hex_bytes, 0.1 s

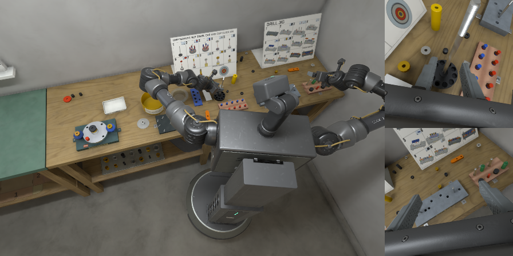R 736 905 841, 7 64 76, 100 0 -10, 99. L 224 1128 916, 65 64 40, 52 0 -85, 40. Base. Camera 1244, 4 88 48, 100 -4 0

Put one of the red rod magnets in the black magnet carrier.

7976FA87387C80079629380780379D7FE7987FDA38800800800
